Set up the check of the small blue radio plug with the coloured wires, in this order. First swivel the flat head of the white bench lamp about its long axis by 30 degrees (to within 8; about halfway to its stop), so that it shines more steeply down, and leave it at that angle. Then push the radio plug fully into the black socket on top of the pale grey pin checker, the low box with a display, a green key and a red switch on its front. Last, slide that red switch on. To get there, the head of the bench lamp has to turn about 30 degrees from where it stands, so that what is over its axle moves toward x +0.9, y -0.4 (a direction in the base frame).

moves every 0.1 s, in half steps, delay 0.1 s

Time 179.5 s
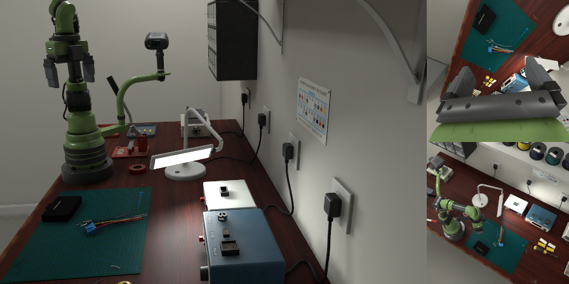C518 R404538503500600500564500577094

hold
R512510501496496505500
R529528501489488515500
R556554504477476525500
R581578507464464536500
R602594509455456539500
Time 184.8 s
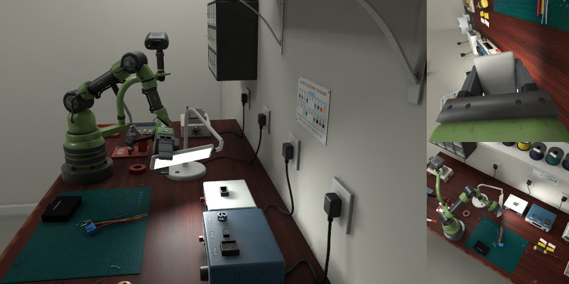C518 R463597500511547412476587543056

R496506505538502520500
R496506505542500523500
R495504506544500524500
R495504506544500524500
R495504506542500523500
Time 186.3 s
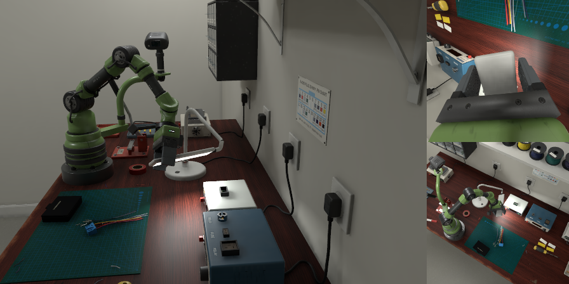C518 R462599501493581442457551575071

R499498504503500500500
R504482515506502495500
R514462528514506488500
R541440539533508475500
R569424538552506459500
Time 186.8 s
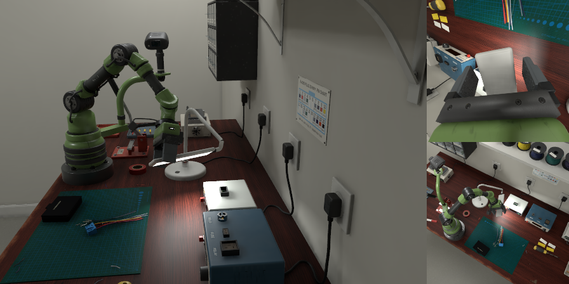C518 R463597503494584445459548578084

R597422506559502442500
R613428466554500428490
R622452433545496421500
R623480419535494421489
R613524416526492427500
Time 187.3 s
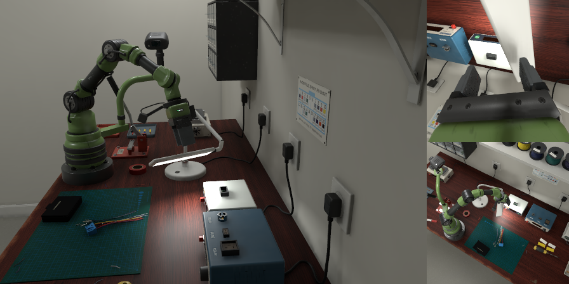C518 R482582503529593480476527593074

R598562423519496432493
R579598449523508440500
R563616474532522449500
R544610497537530463500
R527590510536530477500
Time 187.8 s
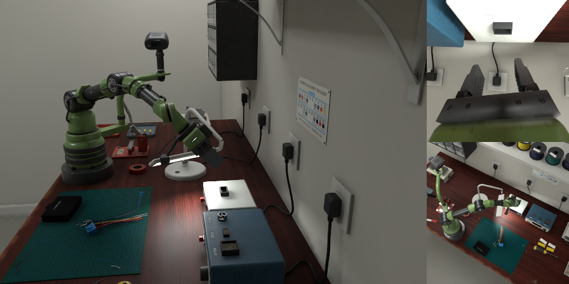C518 R503594491570572496488516598058

R515556511524522488500
R505528506
hold
hold
R500500500502500501500
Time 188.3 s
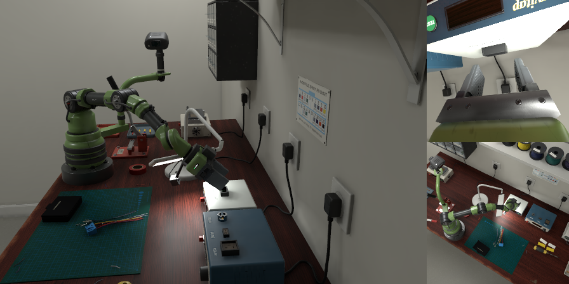C518 R506606492577564497503501600058

hold
hold
hold
R503506500
R507512500
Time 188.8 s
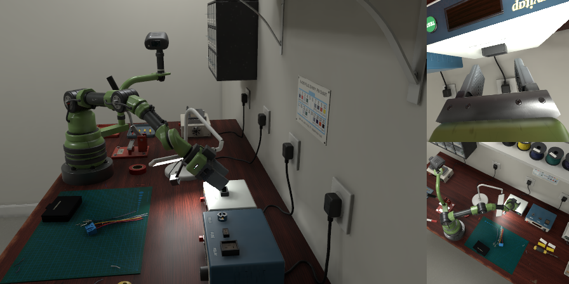C518 R506606492576565498503500600058

R512520501
R516526502
R516526499
R513522499
hold
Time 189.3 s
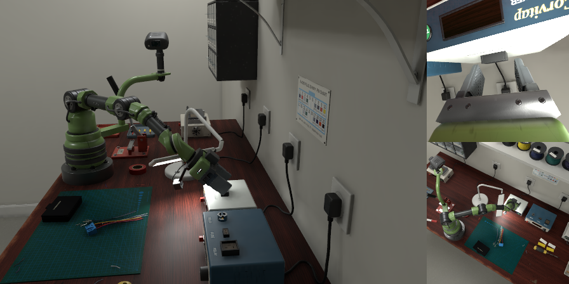C518 R509610492576565498503500600058

hold
hold
hold
R500500500500500500460
R500500500500500500460
R500500500500500500460
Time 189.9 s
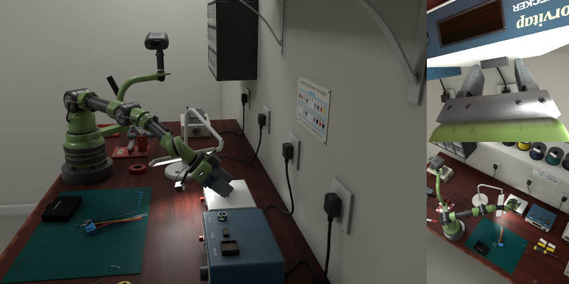C518 R509611492576565498503500600050

R502500501500500500490
R502500501500500500490
R503500500500502500490
hold
hold
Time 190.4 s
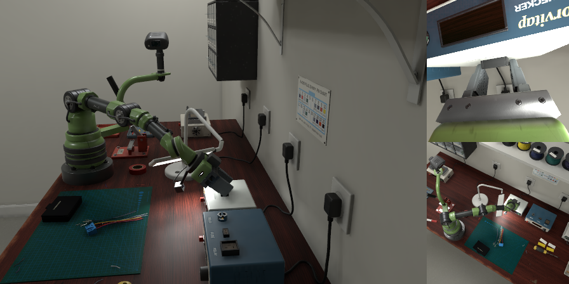C518 R509611492576565498502500600042

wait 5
R497500500500502497500
R494500501
R486500502
R479500502
R475500504
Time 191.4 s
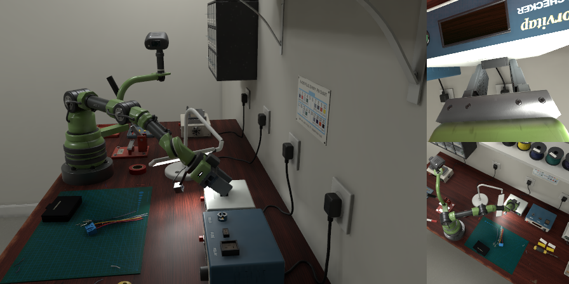C518 R508611492577564499501500600042

R473498503
R476498502499502502490
R479498502
R486498499500500503500
hold
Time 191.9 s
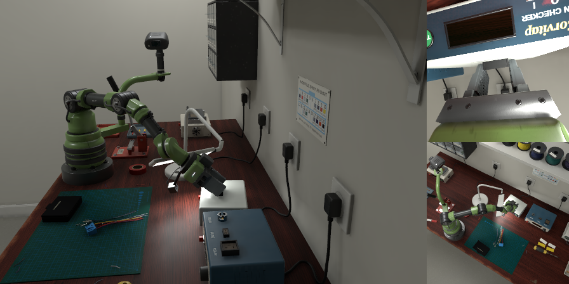C518 R504612493577564498503500600040

hold
hold
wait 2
R498496499500500500516
R500494500500498500500
R500482503500488500500
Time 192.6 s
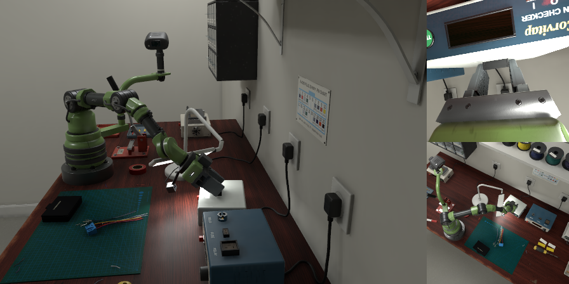C518 R503612493577564498502500600041

R494472498497476500500
R462468475489468509500
R424474445476466520500
R391492426467476538500
R373510420464486553500
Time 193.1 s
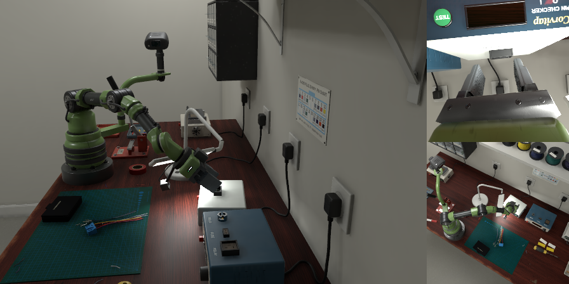C518 R498607490574567506486506599056

R361526422461500571500
R354534426457506583500
R348534437457506590500
R343530451464502595497
R337524469471498598500
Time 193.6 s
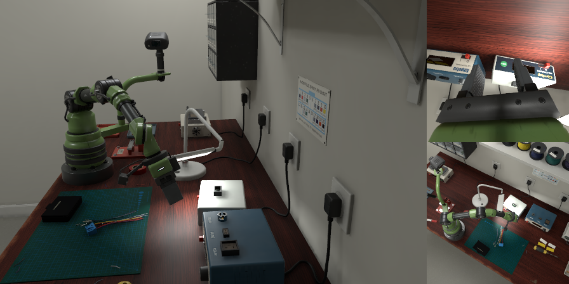C518 R469611473533593485475523594056

R334516484479494601500
R333512495484490604500
R339508504488488605500
R362506506492488590500
R395502505493490571500
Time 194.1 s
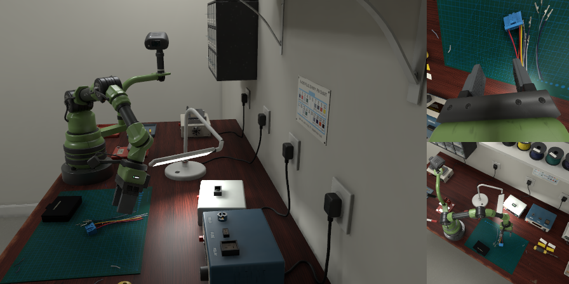C518 R435615469465588469455513588053

R438500504497494542500
R472500504499498522500
hold
R499502502
R500502500
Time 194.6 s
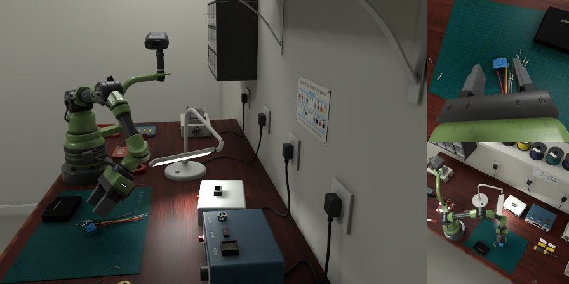C518 R421615469440572464449500586053

R498504499500500500497
R492512497
R485524494500500500495
R478536489
R475544487500500500497
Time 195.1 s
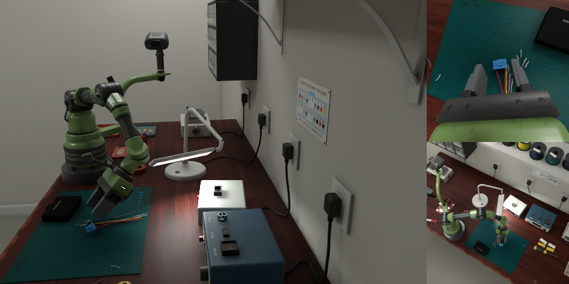C518 R420617469440572464449500586047

R481538489
R489528495
hold
hold
hold
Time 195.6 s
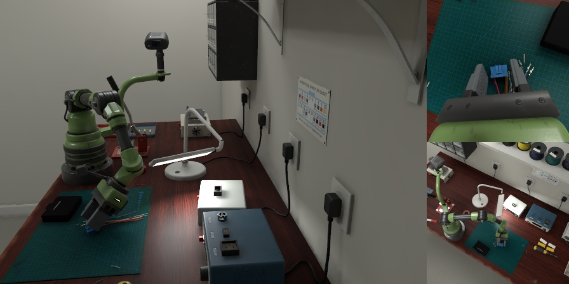C518 R416624467440572464449500586044

R500500500
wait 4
R500502500
hold
hold
hold
R500498500499500502500
R500496500499500504460
R500496500499500504460
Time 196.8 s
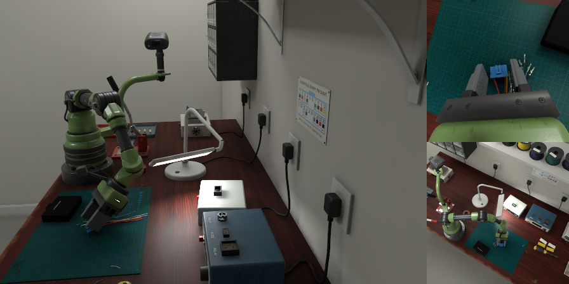C518 R416624467440572464449500586044

R500498500500500503467
hold
hold
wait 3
R500484500496504499500
R502472501489514495500
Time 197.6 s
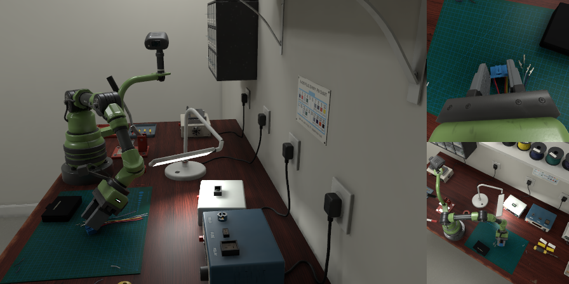C518 R416624467439570464449499586033

R506466502470542483500
R508474506452570470500
R511484508438592463500
R513492509433598459500
R516500509432600458500
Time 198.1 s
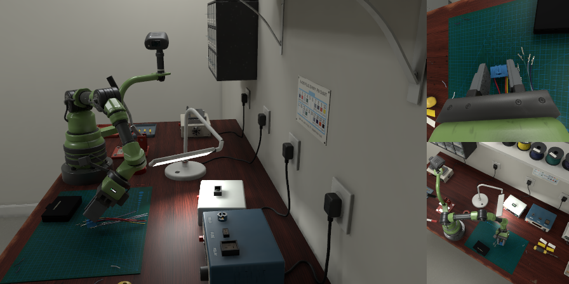C518 R417618468437571469482526595033

R516504509432602458500
R515508506433604459500
R516508505433604459500
R518508503434604462500
R519508504434604462500
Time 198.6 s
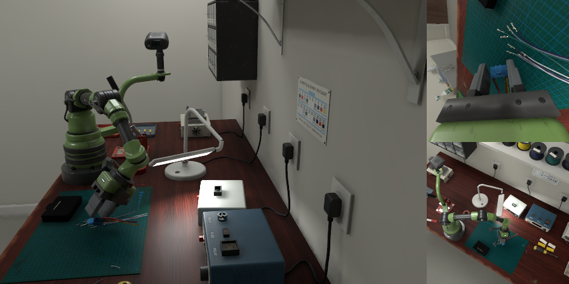C518 R421619470441578479558560555033

R520506502435606463500
R522506501437608464500
R523506499439608465500
R521508498439610465500
R522510496440610464500
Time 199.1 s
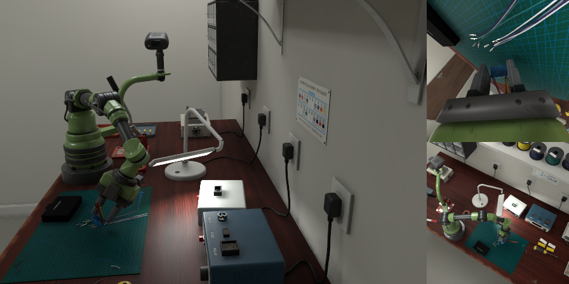C518 R425621470449584484583545468033

R524514495443608466500
R521522495452590470500
R517526497464570479500
R508526499479542488500
R504518501
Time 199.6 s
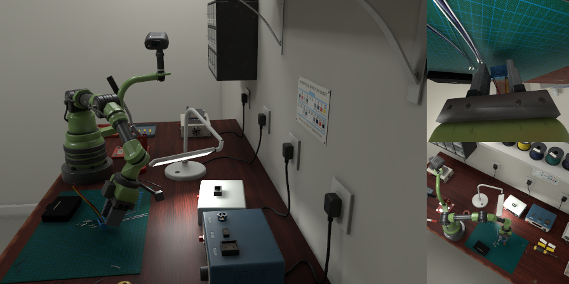C518 R429623469457589485547507412033

R501510498
R500504500
R500502500
hold
hold
